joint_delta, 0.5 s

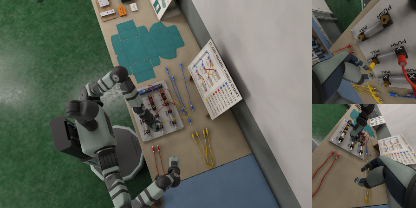R joints 169 72 28 110 62 -41 -109, 399 -326 1004, 0 0 -100, 44 90 0, 13, tips 13 21 105, 13 58 106, 5 37 62, -8 34 55. L joints 136 -3 51 117 23 0 -124, 421 -61 894, 76 0 -65, 53 59 61, 7, tips 12 -22 104, 14 -46 102, 6 -37 62, -8 -34 55. Torso joints 658. Base. Camera 317 -449 2408, 8 33 -94, 94 -33 -4

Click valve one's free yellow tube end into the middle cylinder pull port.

R495495501495496497499501t500499500i500500500m500500500r500500500 L483492487492499502492519t500500500i498460502m500500500r500500499 T499 B500500500
